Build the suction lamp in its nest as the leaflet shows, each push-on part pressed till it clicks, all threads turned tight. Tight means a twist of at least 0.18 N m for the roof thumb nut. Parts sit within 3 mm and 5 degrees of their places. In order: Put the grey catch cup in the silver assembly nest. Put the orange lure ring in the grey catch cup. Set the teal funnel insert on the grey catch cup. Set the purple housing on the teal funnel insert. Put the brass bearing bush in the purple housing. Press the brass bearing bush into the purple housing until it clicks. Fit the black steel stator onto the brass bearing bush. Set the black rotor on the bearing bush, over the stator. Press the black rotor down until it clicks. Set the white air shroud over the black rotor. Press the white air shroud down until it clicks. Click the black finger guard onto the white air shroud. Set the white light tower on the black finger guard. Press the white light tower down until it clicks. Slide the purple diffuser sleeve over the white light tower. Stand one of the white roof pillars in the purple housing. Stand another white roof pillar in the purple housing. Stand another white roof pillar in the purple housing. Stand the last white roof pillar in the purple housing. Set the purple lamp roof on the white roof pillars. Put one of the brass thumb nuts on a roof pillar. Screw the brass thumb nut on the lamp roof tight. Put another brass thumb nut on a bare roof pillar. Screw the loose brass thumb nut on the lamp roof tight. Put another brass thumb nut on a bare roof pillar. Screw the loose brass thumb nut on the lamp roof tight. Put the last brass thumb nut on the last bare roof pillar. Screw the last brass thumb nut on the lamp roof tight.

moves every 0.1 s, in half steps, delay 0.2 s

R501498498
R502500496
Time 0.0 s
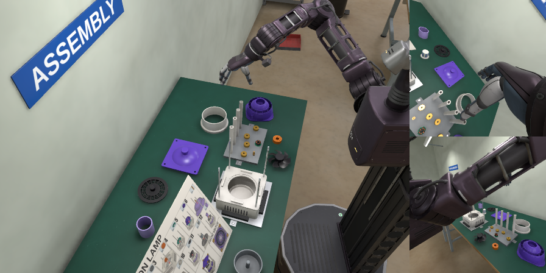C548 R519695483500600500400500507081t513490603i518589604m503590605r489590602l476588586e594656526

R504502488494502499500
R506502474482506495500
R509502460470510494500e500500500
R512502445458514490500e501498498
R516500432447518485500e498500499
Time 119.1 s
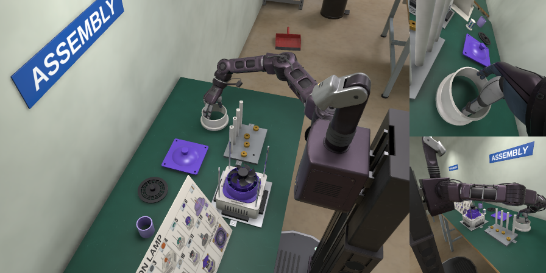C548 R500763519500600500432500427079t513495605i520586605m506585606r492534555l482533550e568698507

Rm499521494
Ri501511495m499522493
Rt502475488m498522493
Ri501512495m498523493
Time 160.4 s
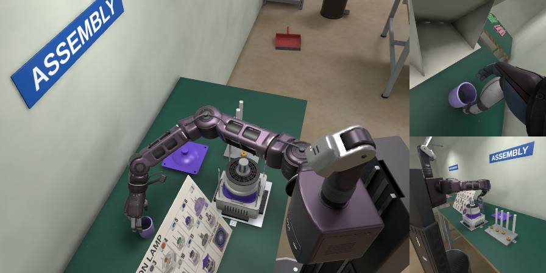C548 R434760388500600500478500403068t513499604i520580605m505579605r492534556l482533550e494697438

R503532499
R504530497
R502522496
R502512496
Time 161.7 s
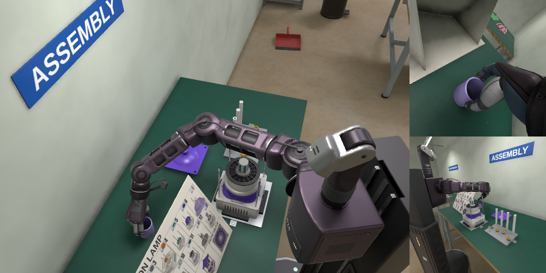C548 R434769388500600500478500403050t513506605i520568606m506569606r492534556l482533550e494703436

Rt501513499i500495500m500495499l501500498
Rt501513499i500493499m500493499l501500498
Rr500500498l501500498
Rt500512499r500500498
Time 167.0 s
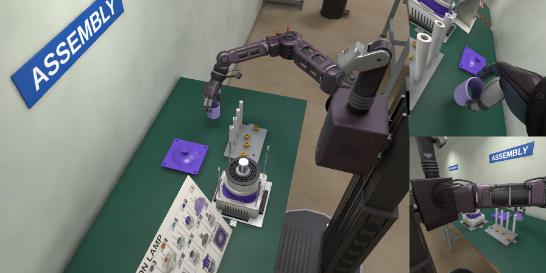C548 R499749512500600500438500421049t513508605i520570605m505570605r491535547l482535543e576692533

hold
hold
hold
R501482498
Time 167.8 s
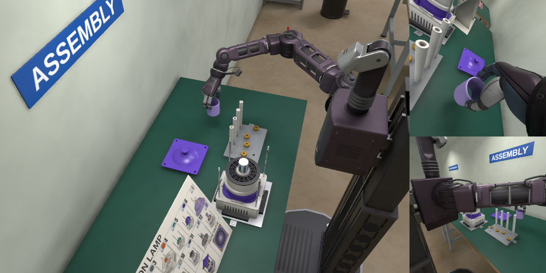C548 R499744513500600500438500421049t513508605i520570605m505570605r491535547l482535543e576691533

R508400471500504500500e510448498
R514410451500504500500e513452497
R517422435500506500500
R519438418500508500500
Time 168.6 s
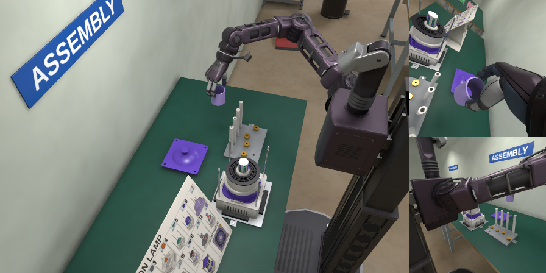C548 R504711491500600501432500427049t513508605i520570605m505570605r491535547l482535543e580673532

R525474398500510500500e487452473
R525474398500510500500e484452470
R526474396500510500500e480448461
R525476398500510500500e479444453
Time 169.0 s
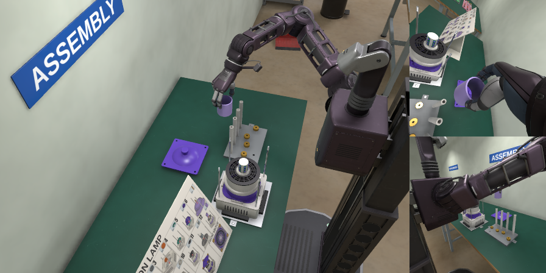C548 R509706470500600502427501432049t513508605i520570605m505570605r491535547l482535543e578663527

R526476399500510500500e479442444
R526474401500510500500e480442438
R524476400499512502500e482444430
R525486398499512502500e481446423
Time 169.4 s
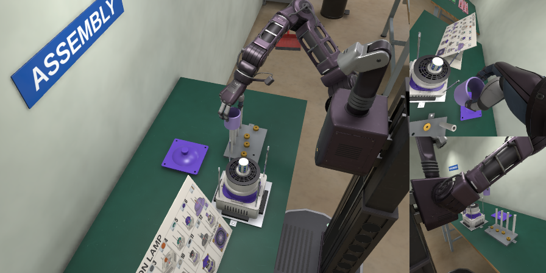C548 R514700448500600502422501438049t513508605i520570605m505570605r491535547l482535543e573651517

R526502401500510500500e481452419
R522530412498508499500e476464418
R518560429498506499500
R510582454500504500500t502512499i498493500r500501500
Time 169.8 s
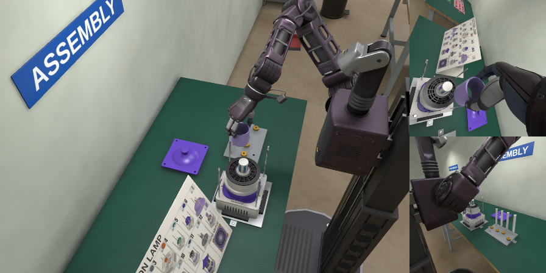C548 R519699427499600503417501444049t513508605i520570605m505570605r491535547l482535543e569639500

R505588476
R502570492
R501544498
R502522501t499513499i500493500
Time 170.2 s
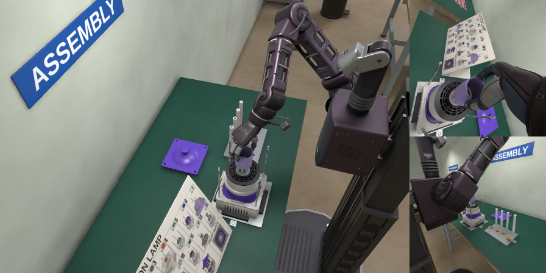C548 R521716418499600503416501446049t514508605i519570605m505570605r491536547l482535543e561638487

R501508498500502500500e499500497
R501500498
hold
R501500498
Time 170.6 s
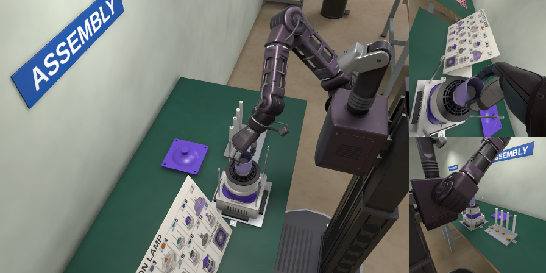C548 R521721419499600502415501447049t513508605i520570606m505570605r491536547l482535543e557641485

R500510500496500500500
R499520502494500499500
R499524502496500498500
R501520498
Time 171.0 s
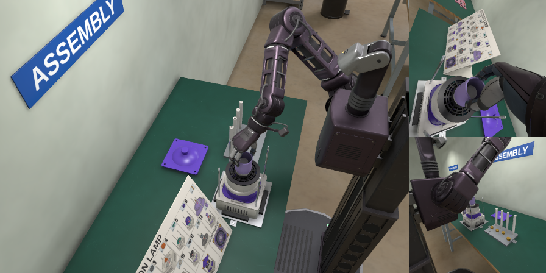C548 R521722419500600500415500447049t513508605i520570606m505570605r491536547l482535543e557642486

R502512496
R501504498500500500500
hold
hold
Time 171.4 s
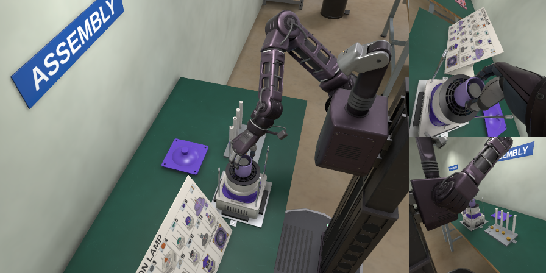C548 R521725419500600499415500447049t513508605i520570606m505570605r491536547l482535543e554645487

hold
hold
hold
R498502499
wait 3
Rt500506500i500497500m500497500
R501500498t501500500i500499500m500499500
Rt500498500i500502500m500502500
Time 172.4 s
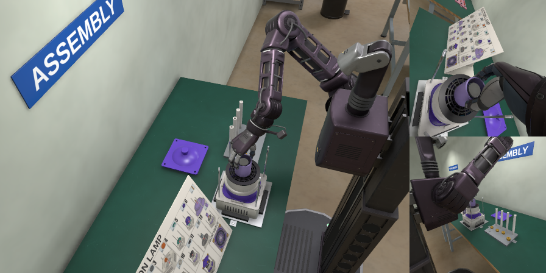C548 R521725419500600499415500447051t513507605i520570606m505570605r491536547l482535543e554645487

Rt500496500i500504500m500504500
Rt500494500i500508500m500508500r500500501l500500501
Ri500506500m500506500r500500503l500499503
Rt500497500r500498505l500499502
Rr500499503l501499504
Rr500498503l500500503
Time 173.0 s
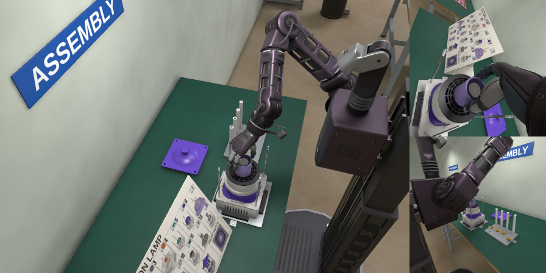C548 R521725419500600499415500447064t513501605i520577606m505577605r491536549l482534545e554645487

Rr500499504
Rr500499503
Rl500500501
Rr500500501
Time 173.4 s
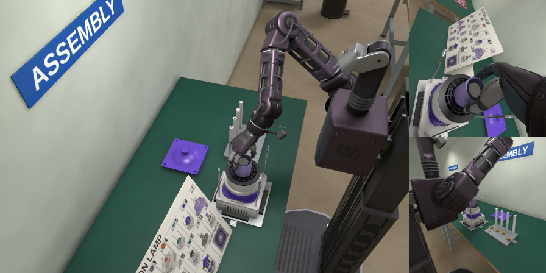C548 R521725419500600499415500447065t513501605i520577606m505578605r492534554l481534548e554645487

hold
Rl501499501
R501490498
R501476498
R494464508500502500500t500511500i500490500m500488500e527472505
R485456526500504500500
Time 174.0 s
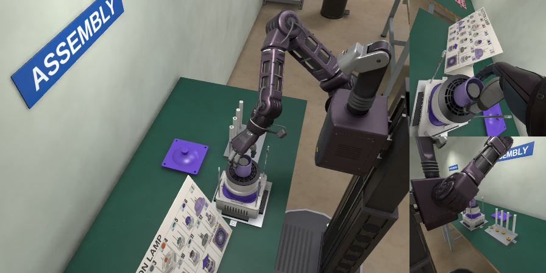C548 R521724419500600499415500447065t513501605i520577606m505578605r492533556l482533550e555645487

R472464551500508500500t500510500i500491500m500488500
R460488574500510500500t500510500i500491500
R457506590500512500500t500503500i500495500m500495500
R461510595500514500500t500503500i500495500e522518558
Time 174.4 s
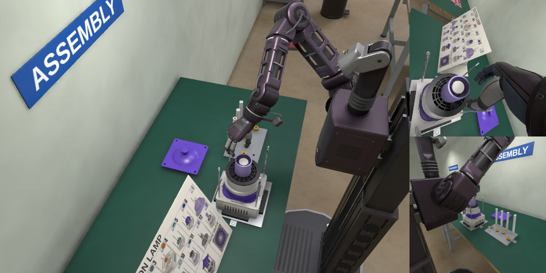C548 R517716427500600499413500450042t513511605i520567606m505565606r492533556l482533550e561640492

R476510596502514501500i500497499m500499499e531514554
R491510597502514501500t500506499i500495499m500497499r500500499e537528568
R508514598502514501500t500503500i500499500m500499500r500501500e542544582
R519518599503514499500t500504499i500499500m500498500e550556588
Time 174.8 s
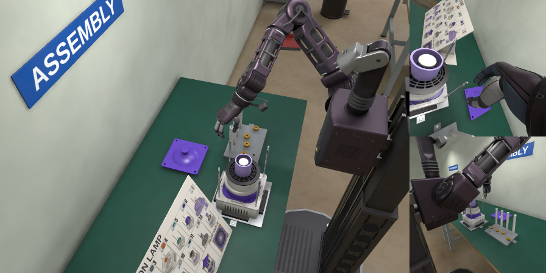C548 R510719448500600499409500459033t513516605i520560605m505561605r492533556l482533550e566644505

R524532586503512499500t500499500i500502500m500501500e545566579
R522554567502510501500t500499500e531570563
R514560543502508501500e515558541
R506550519
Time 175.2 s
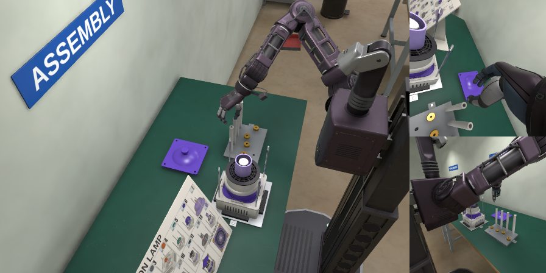C548 R514725468500600500405500468029t513519604i520560605m505560605r492534556l482533550e576656522

R502530501
R500512496
hold
R501500498
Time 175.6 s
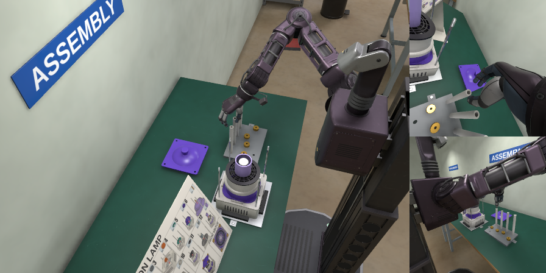C548 R515734473500600500404500470030t513518604i520561605m505561605r492534556l482533550e578665528

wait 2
R501508498
R501518498
R501528498
R502532496
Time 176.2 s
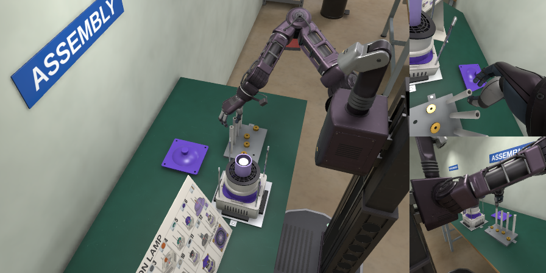C548 R515735473500600500404500471030t513518604i520561605m505561605r492534556l482533550e577666528

R502528496
R501520498
R501512498
hold
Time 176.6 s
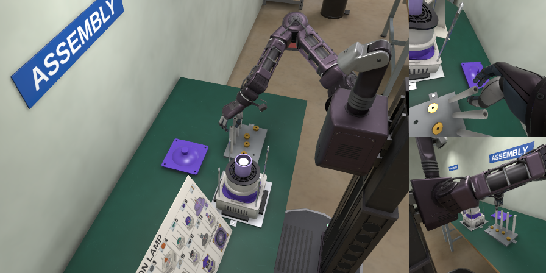C548 R515741473500600500404500470030t513518604i520561605m505561605r492534556l482533550e575671529

hold
Rt500506500i500495500m500495500
Rt500512500i500489500m500489500
Rt500512500i500488500m500489500
